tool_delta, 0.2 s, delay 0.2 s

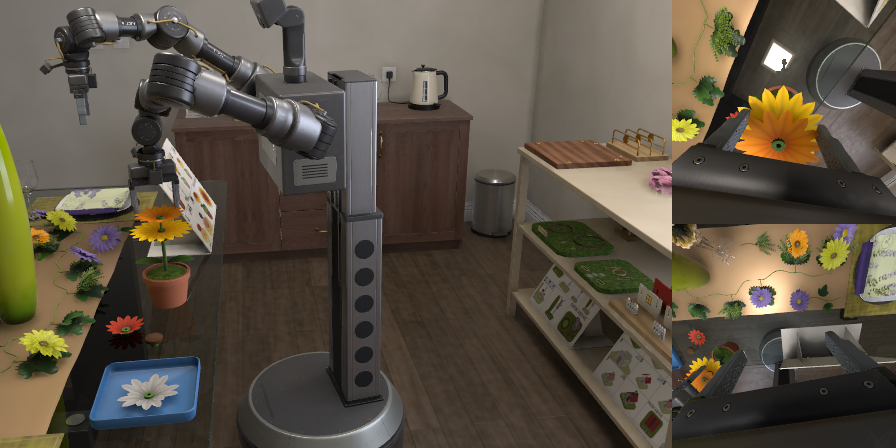R -709 399 1852, 0 100 0, -28 0 96, 110. L -465 586 1602, 0 100 0, 90 0 43, 91. Base. Camera 833, 0 37 93, 100 1 0

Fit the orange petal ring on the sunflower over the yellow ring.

R500500500 L499500514500500500488 B500500500
